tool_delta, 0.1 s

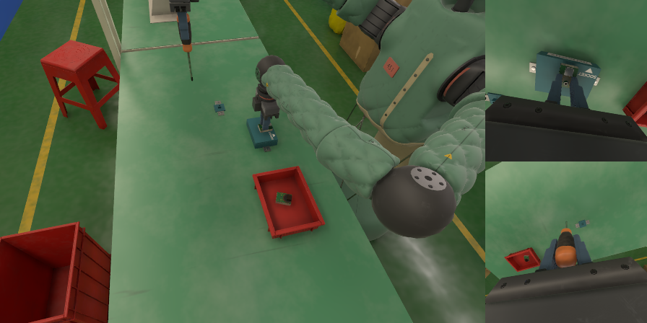R -146 369 724, -1 100 0, -13 0 99, 29. L 91 666 679, 0 100 0, 24 0 -97, 16. Camera 718, 2 79 61, 100 -2 0

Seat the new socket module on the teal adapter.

R501500500500500500471 L500500510500500500500
